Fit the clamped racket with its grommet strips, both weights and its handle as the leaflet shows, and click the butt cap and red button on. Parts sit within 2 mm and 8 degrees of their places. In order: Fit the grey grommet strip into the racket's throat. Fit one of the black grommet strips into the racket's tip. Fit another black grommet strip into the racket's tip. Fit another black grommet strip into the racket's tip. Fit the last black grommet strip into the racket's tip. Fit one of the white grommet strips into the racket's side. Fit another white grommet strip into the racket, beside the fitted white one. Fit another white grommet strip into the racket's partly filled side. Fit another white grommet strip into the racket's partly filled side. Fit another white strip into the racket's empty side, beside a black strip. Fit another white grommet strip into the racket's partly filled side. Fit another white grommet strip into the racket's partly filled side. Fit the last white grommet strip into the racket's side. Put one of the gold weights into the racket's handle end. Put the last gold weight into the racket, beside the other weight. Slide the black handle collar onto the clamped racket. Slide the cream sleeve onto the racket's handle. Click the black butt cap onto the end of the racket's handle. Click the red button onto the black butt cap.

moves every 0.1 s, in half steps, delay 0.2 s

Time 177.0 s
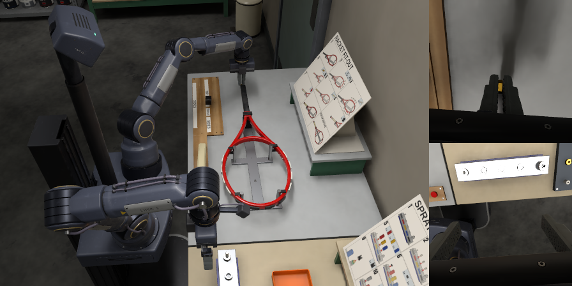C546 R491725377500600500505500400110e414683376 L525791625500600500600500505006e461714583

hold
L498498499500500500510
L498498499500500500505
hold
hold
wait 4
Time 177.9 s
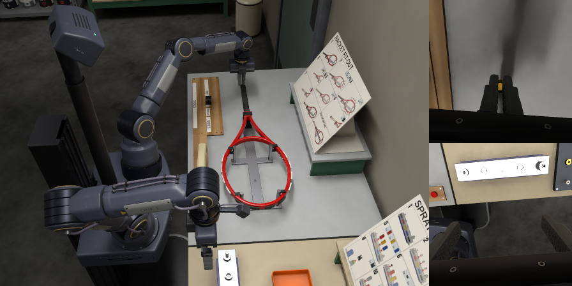C546 R491725377500600500505500400110e414683376 L525791625500600500600500505011e461715583

L499498502
L498498514
L501500521
L504506516
L507508504
L504504493
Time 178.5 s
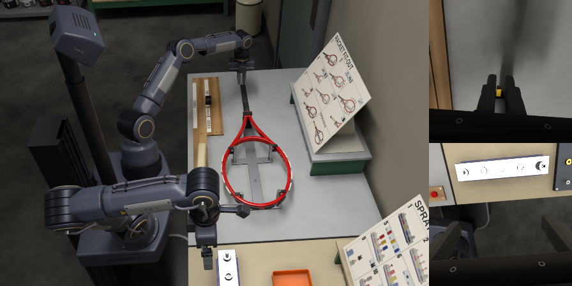C546 R491725377500600500505500400110e414683376 L526792628500600499600500505011e463718583

L499498487
L497496487
L499498487
L499498487
L500498492
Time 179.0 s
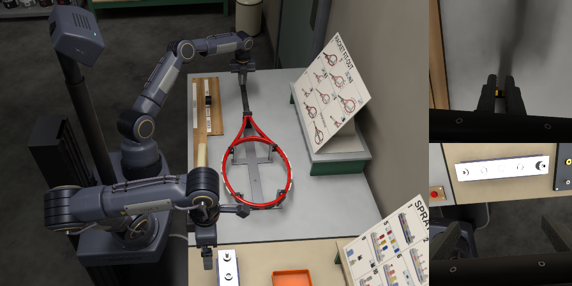C546 R491725377500600500505500400110e414683376 L526793626500600500600500505011e463717583

L499498496
hold
hold
L498482501
L493466502
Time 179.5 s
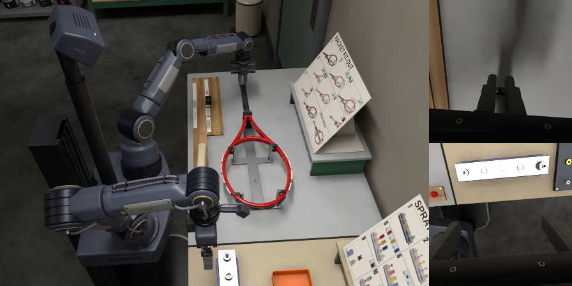C546 R491725377500600500506500400110e414683376 L527792625500600500600500505011e463716583

L483462477
L473466443500498500535
L466476410e449426472
L460486390500498500500e445424465
L457496379500498500500e449430460
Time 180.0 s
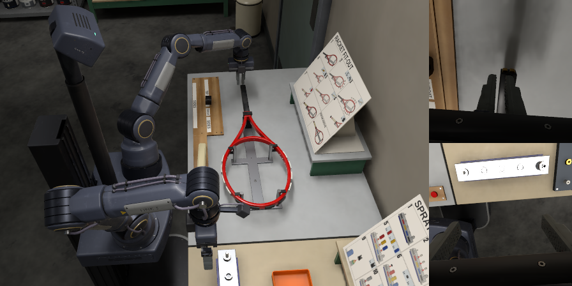C546 R491725377500600500505500400110e414683376 L522785615500600500600500506012e456704579

L458498377
L456504377500498500500
L458506377
L459508380498498501500
L458510377498498501500
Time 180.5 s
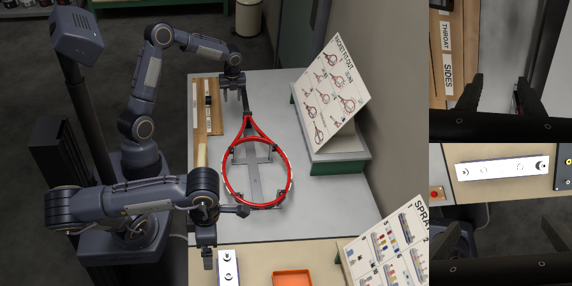C546 R491725376500600500505500400110e415683377 L511786583501600501600499507046e444689567

L457512379
L458510384500498500500
L459512380498496499500
L459514380e496490484
L460514378e507494487
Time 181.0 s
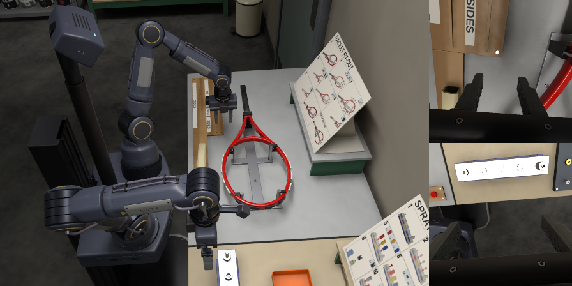C546 R491725376500600500505500400110e415683377 L501789552500600500600500510046e439682558

L459514380500498500500e518496486
L459516380e528500480
L459516382499496502500
L459516380
L462516385498498499500
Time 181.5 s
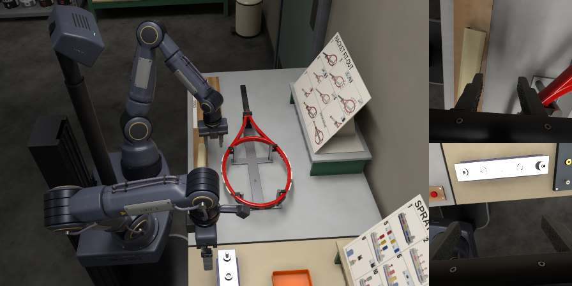C546 R491725376500600500505500400110e415683377 L491793519500600501599500512046e445681554

L464516393498498499500
L466516402
L474512427
L482508450498498499500
L490502475
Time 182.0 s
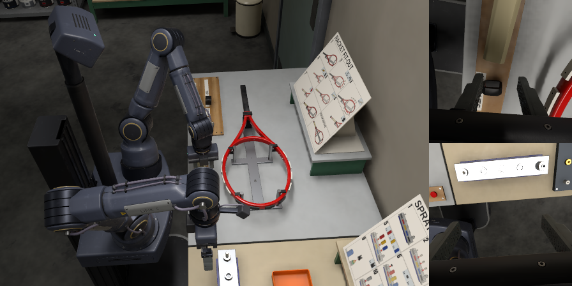C546 R491725376500600500505500400110e415683377 L482797493500600501599500513046e459682542

L496500493
hold
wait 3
L499500502
hold
hold
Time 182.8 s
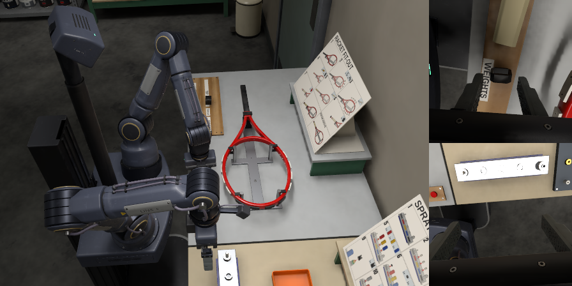C546 R491725376500600500505500400110e415683377 L481798490500600500599500514046e461682540

hold
L498522501500502500500e515504481
L498542501e528508464
L498546501e531508463
L498530501500502500500e520506472
L498514501
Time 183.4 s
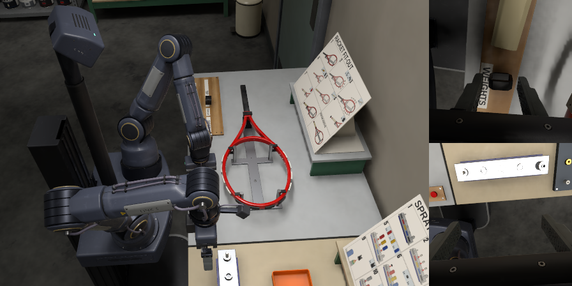C546 R491725376500600500505500400110e415683377 L481805490500600500599500513046e465684534

hold
hold
L499500502500500500460
L498500501500500500460
L498500501500500500460
L498498501500500500460
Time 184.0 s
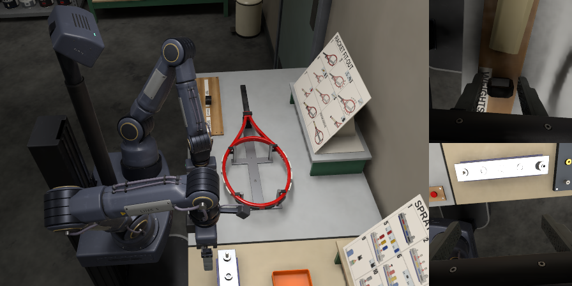C546 R491725376500600500505500400110e415683377 L481807490499600500599501512044e467684533

L499498502500500500467
hold
hold
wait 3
L498476499e473484501
L499452504e451474514
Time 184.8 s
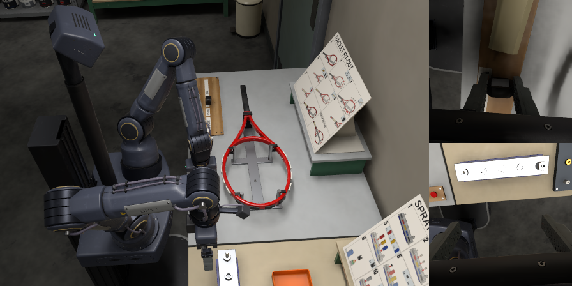C546 R491725376500600500505500400110e415683377 L481807490499600500599501512032e467684533

L503448528
L508458558
L515470591500500500500
L521474615
L524482630500502500500
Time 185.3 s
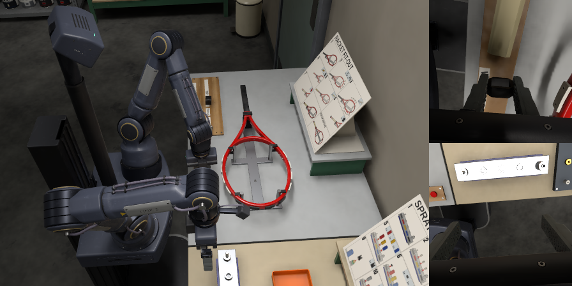C546 R491725376500600500505500400110e415683377 L483797497500600500599500512032e452679542

L524486630
L524490630502502501500
L524492628
L526494631502504499500
L527494633
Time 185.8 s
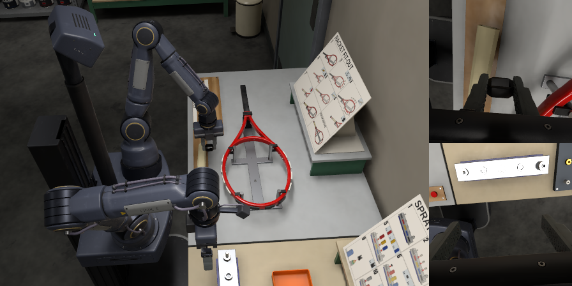C546 R491725376500600500505500400110e415683377 L489793531499600499599501510032e438678552

L527496633
L528498629502502501500
L528498629e520522534
L528498629500502500500
L528498629500502500500
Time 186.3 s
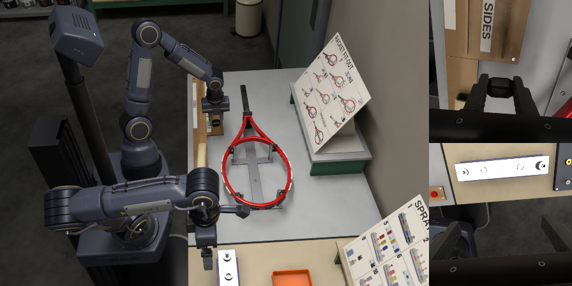C546 R491725376500600500505500400110e415683376 L497792566500600500600500508032e440682558

L529500627
L530500630502502499500
L531502628502504499500
L532502628
L535502621500502500500
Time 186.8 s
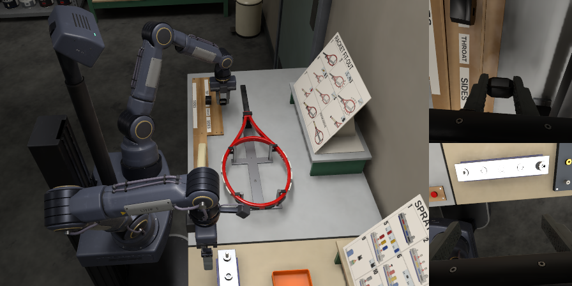C546 R491725377500600500505500400110e415683376 L505792600499600500600501507032e449692570

L534502606
L535502579
L548502546
L559504513
L559504495
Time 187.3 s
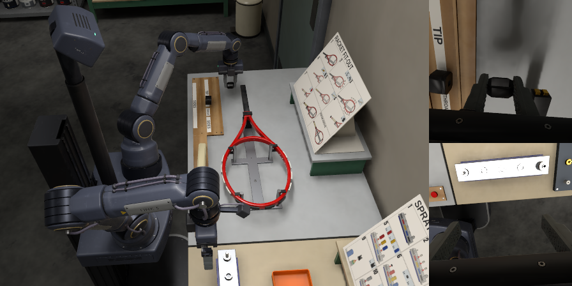C546 R491725377500600500505500400110e414683376 L514793627499600499600501505032e460709580

L550502490
L529500493
L509498496
hold
hold
